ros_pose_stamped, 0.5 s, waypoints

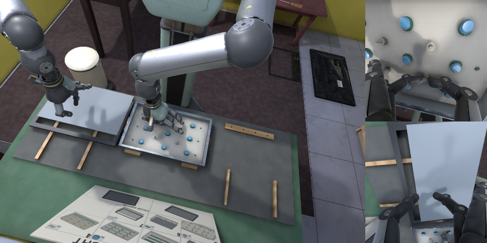R 483 -288 946, 0 0 -100, -100 0 0, 28, tips 0 -24 145, 23 101 131, 0 22 147, -23 101 131. L 423 21 863, 1 18 -98, 1 -98 -18, 9, tips 0 13 125, 23 -93 137, 0 -14 130, -23 -87 140. Base. Camera 792 114 1608, -48 -1 -88, -21 97 11
right_pose: {position: {x: 0.4831, y: -0.2880, z: 0.9460}, orientation: {x: -0.707, y: 0.707, z: 0.001, w: 0.002}}
right_gripper: {position: 0.0282}
right_thumb: {thumb_x: 0.0000, thumb_y: -0.0241, thumb_z: 0.1448}
right_index: {index_x: 0.0230, index_y: 0.1007, index_z: 0.1309}
right_middle: {middle_x: 0.0000, middle_y: 0.0218, middle_z: 0.1467}
right_ring: {ring_x: -0.0230, ring_y: 0.1007, ring_z: 0.1310}
left_pose: {position: {x: 0.4235, y: 0.0206, z: 0.8628}, orientation: {x: -0.996, y: -0.005, z: -0.005, w: 0.088}}
left_gripper: {position: 0.0091}
left_thumb: {thumb_x: 0.0000, thumb_y: 0.0129, thumb_z: 0.1245}
left_index: {index_x: 0.0230, index_y: -0.0935, index_z: 0.1369}
left_middle: {middle_x: 0.0000, middle_y: -0.0139, middle_z: 0.1301}
left_ring: {ring_x: -0.0230, ring_y: -0.0867, ring_z: 0.1405}
base: {forward: 0.0000, left: 0.0000, turn_left: 0.000}

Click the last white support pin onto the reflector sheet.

right_pose: {position: {x: 0.4840, y: -0.2879, z: 0.9461}, orientation: {x: -0.707, y: 0.707, z: 0.001, w: 0.002}}
right_gripper: {position: 0.0290}
right_thumb: {thumb_x: 0.0000, thumb_y: -0.0242, thumb_z: 0.1445}
right_index: {index_x: 0.0230, index_y: 0.1032, index_z: 0.1285}
right_middle: {middle_x: 0.0000, middle_y: 0.0222, middle_z: 0.1468}
right_ring: {ring_x: -0.0230, ring_y: 0.1033, ring_z: 0.1284}
left_pose: {position: {x: 0.4232, y: 0.0215, z: 0.8658}, orientation: {x: -0.996, y: -0.004, z: -0.003, w: 0.089}}
left_gripper: {position: 0.0000}
left_thumb: {thumb_x: 0.0000, thumb_y: 0.0117, thumb_z: 0.1276}
left_index: {index_x: 0.0230, index_y: -0.0954, index_z: 0.1355}
left_middle: {middle_x: 0.0000, middle_y: -0.0032, middle_z: 0.1281}
left_ring: {ring_x: -0.0230, ring_y: -0.0905, ring_z: 0.1380}
base: {forward: 0.0000, left: -0.0001, turn_left: 0.000}
